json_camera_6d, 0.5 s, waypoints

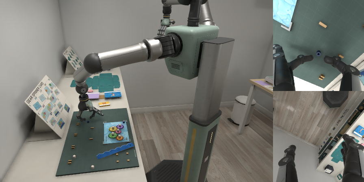R 260 -504 1686, -1 91 42, -72 28 -63, 126, tips 0 -75 145, 23 74 147, 0 74 147, -23 74 147. L -328 190 1255, 4 89 45, -83 28 -48, 26, tips 0 23 129, 23 -100 132, 0 -21 131, -23 -101 130. Base. Camera 744, 1 -91 -42
{"right": {"position": [0.260, -0.504, 1.686], "rotation": [0.690, 0.312, -0.653, -0.724, 0.285, -0.628], "gripper": 0.126, "thumb": [0.000, -0.075, 0.145], "index": [0.023, 0.074, 0.147], "middle": [0.000, 0.074, 0.147], "ring": [-0.023, 0.074, 0.147]}, "left": {"position": [-0.328, 0.190, 1.255], "rotation": [0.557, 0.360, -0.748, -0.829, 0.281, -0.483], "gripper": 0.026, "thumb": [0.000, 0.023, 0.129], "index": [0.023, -0.100, 0.132], "middle": [0.000, -0.021, 0.131], "ring": [-0.023, -0.101, 0.130]}, "base": [0.000, 0.000, 0.000]}

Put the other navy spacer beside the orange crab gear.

{"right": {"position": [0.261, -0.504, 1.686], "rotation": [0.690, 0.313, -0.653, -0.724, 0.284, -0.629], "gripper": 0.126, "thumb": [0.000, -0.075, 0.145], "index": [0.023, 0.074, 0.147], "middle": [0.000, 0.074, 0.147], "ring": [-0.023, 0.074, 0.147]}, "left": {"position": [-0.328, 0.199, 1.260], "rotation": [0.557, 0.361, -0.748, -0.830, 0.278, -0.484], "gripper": 0.017, "thumb": [0.000, 0.018, 0.129], "index": [0.023, -0.103, 0.129], "middle": [0.000, -0.015, 0.131], "ring": [-0.023, -0.103, 0.129]}, "base": [0.000, 0.000, 0.000]}
